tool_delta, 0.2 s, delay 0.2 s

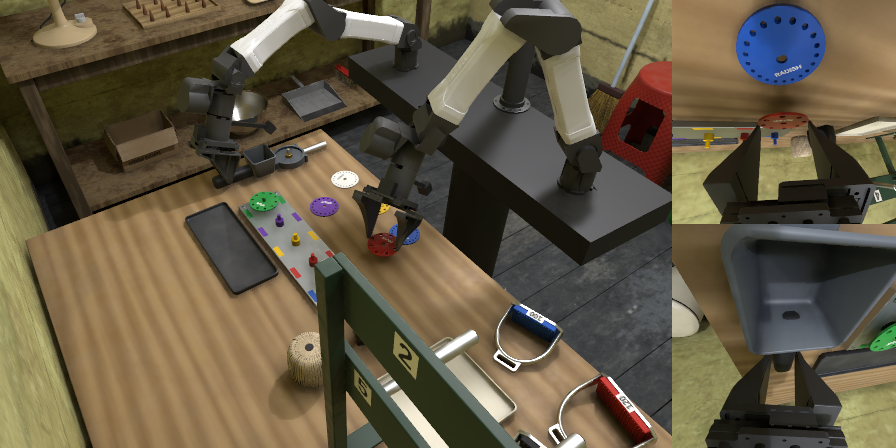R -276 803 1025, -25 89 -38, 50 -22 -84, 30. L 77 781 783, -38 73 -57, 82 -2 -57, 64. Camera 823, -2 68 73, 100 3 0

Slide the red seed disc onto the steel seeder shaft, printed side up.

R500500500500500500499 L485456463514499514490
